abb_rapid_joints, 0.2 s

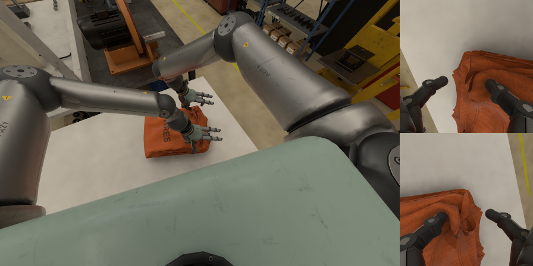R joints 94 -2 -131 66 -74 11 -102, 585 -132 111, 1 -37 -93, -19 -91 36, 57, tips 0 -39 145, 23 102 129, 0 37 147, -23 102 129. L joints 88 10 -116 109 -43 -9 84, 368 -100 110, -6 -37 -93, 16 91 -37, 55, tips 0 37 145, 23 -102 129, 0 -36 146, -23 -102 129. Torso joints 851. Base. Camera 117 -18 737, 42 -13 -90, -29 -96 0
T_ROB_R: MoveAbsJ [94.0,-2.1,-131.3,66.0,-73.6,11.4,-101.8], vmax, fine, tool0;
T_ROB_R: g_MoveTo 57.4;
T_ROB_R: Set_thumb [0.0,-38.5,144.9];
T_ROB_R: Set_index [23.0,102.3,129.4];
T_ROB_R: Set_middle [0.0,36.6,146.5];
T_ROB_R: Set_ring [-23.0,102.4,129.1];
T_ROB_L: MoveAbsJ [87.9,10.0,-116.1,109.0,-43.3,-9.2,83.7], vmax, fine, tool0;
T_ROB_L: g_MoveTo 55.3;
T_ROB_L: Set_thumb [0.0,37.4,144.9];
T_ROB_L: Set_index [23.0,-102.4,129.3];
T_ROB_L: Set_middle [0.0,-35.6,146.4];
T_ROB_L: Set_ring [-23.0,-102.5,128.9];
Set_torso [851.1];
Set_base [0.0,0.0,0.0];

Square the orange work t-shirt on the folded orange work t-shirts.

T_ROB_R: MoveAbsJ [93.1,-5.4,-132.9,62.3,-75.8,12.8,-102.7], vmax, fine, tool0;
T_ROB_R: g_MoveTo 57.5;
T_ROB_R: Set_thumb [0.0,-39.0,144.9];
T_ROB_R: Set_index [23.0,101.8,130.2];
T_ROB_R: Set_middle [0.0,36.7,146.5];
T_ROB_R: Set_ring [-23.0,102.0,129.5];
T_ROB_L: MoveAbsJ [86.6,13.0,-116.1,109.9,-39.9,-9.3,80.4], vmax, fine, tool0;
T_ROB_L: g_MoveTo 55.5;
T_ROB_L: Set_thumb [0.0,37.8,145.0];
T_ROB_L: Set_index [23.0,-102.3,129.5];
T_ROB_L: Set_middle [0.0,-35.9,146.4];
T_ROB_L: Set_ring [-23.0,-102.1,129.4];
Set_torso [852.6];
